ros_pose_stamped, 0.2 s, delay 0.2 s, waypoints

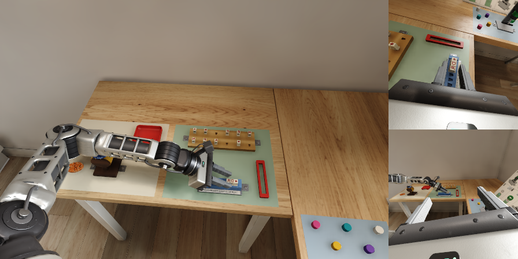R 300 -252 289, 59 80 -7, 80 -57 18, 110. L 511 181 48, 63 -51 -58, -63 -77 -1, 28. Camera 259 -53 715, 33 53 -78, 83 -55 -3
right_pose: {position: {x: 0.3004, y: -0.2522, z: 0.2892}, orientation: {x: -0.620, y: -0.387, z: -0.634, w: 0.252}}
right_gripper: {position: 0.1100}
left_pose: {position: {x: 0.5110, y: 0.1806, z: 0.0485}, orientation: {x: 0.837, y: -0.301, z: 0.431, w: 0.151}}
left_gripper: {position: 0.0278}

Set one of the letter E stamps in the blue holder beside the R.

right_pose: {position: {x: 0.3007, y: -0.2517, z: 0.2893}, orientation: {x: -0.620, y: -0.387, z: -0.634, w: 0.252}}
left_pose: {position: {x: 0.5122, y: 0.1818, z: 0.0606}, orientation: {x: 0.837, y: -0.301, z: 0.431, w: 0.151}}
